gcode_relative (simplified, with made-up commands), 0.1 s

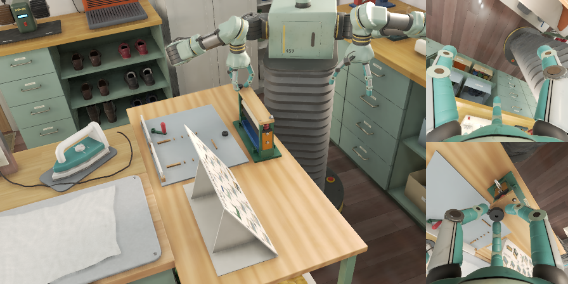R 342 -225 1092, 0 0 -100, 62 78 0, 35, tips 0 -27 147, 22 12 146, -22 12 146. L 401 210 1154, 0 0 -100, 0 -100 0, 142, tips 0 82 147, 71 -41 147, -71 -41 147. Base. Camera 1751 64 1875, -77 -23 -59, -23 97 -9

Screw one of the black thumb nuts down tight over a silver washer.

T1 G91 G1 X0.0 Y0.0 Z0.0 A0.0 B0.0 C11.7 S39.2
